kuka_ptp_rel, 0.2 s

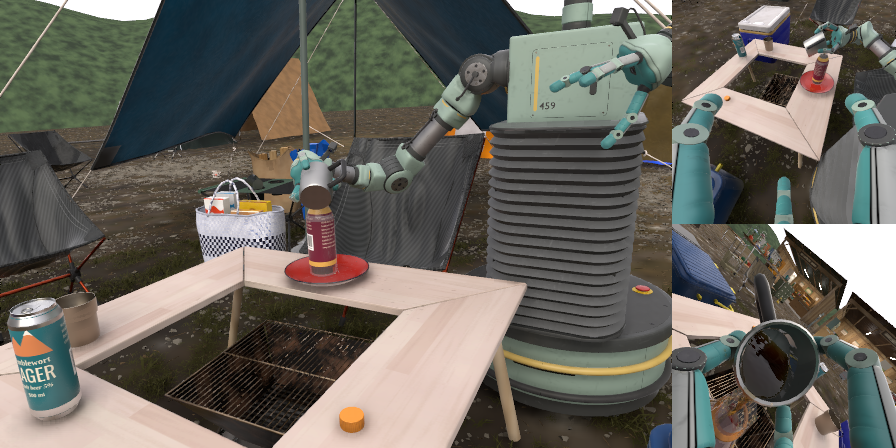R joints 0 40 35 83 139 -83 26, 481 -484 623, 81 59 -1, 58 -77 26, 69, tips 0 -54 146, 33 17 146, -32 17 146. L joints 62 44 -39 141 -127 86 -65, 405 53 770, 36 -75 -55, -69 -61 38, 142, tips 0 82 147, 71 -41 147, -71 -41 147. Torso joints 20. Camera 1338 114 796, -82 -51 -26, -52 85 -6

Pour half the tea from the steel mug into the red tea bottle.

R: PTP_REL {A1 0.36, A2 -0.32, A3 0.17, A4 -0.55, A5 0.61, A6 -0.37, A7 -0.59}
R: GRIP(54.2)
R: SET_index({index_x 1.1, index_y -0.1, index_z 0.2})
R: SET_middle({middle_x -1.1, middle_y -0.4, middle_z 0.1})
